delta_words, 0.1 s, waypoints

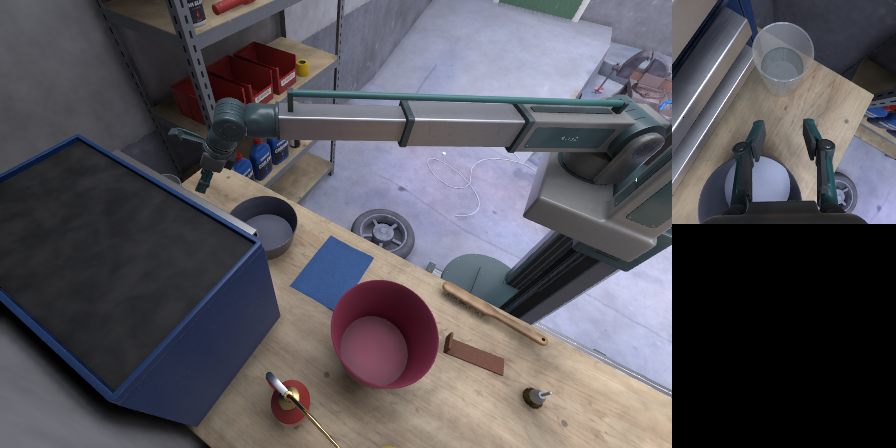R -323 612 600, -50 86 5, -1 -6 100, 48. Base. Camera 1628, 4 80 60, 100 -5 0

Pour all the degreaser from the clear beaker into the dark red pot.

R left 18 down 2 away 8 tipnear 3 cw 4 open 1 B500500500
